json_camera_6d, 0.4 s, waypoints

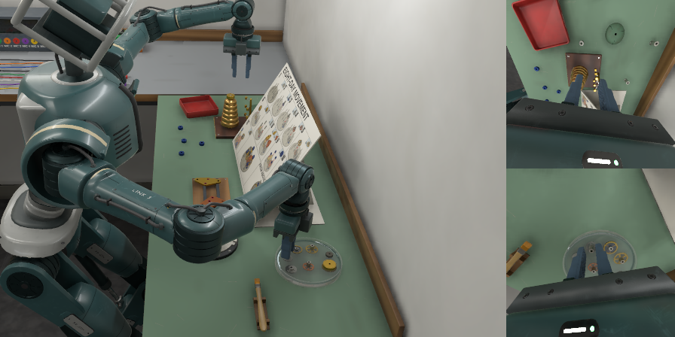R 81 189 1365, -5 83 55, 37 -50 78, 19. L -38 -299 1844, -5 84 54, 100 8 -3, 30. Base. Camera 935, 5 -84 -55
{"right": {"position": [0.081, 0.189, 1.365], "rotation": [-0.929, -0.246, 0.277, 0.366, -0.500, 0.785], "gripper": 0.019}, "left": {"position": [-0.038, -0.299, 1.844], "rotation": [0.070, -0.540, 0.839, 0.996, 0.077, -0.033], "gripper": 0.030}, "base": [0.000, 0.000, 0.000]}

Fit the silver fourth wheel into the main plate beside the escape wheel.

{"right": {"position": [0.081, 0.196, 1.370], "rotation": [-0.929, -0.245, 0.277, 0.366, -0.500, 0.785], "gripper": 0.019}, "left": {"position": [-0.038, -0.299, 1.844], "rotation": [0.070, -0.540, 0.839, 0.996, 0.077, -0.033], "gripper": 0.030}, "base": [0.000, 0.000, 0.000]}
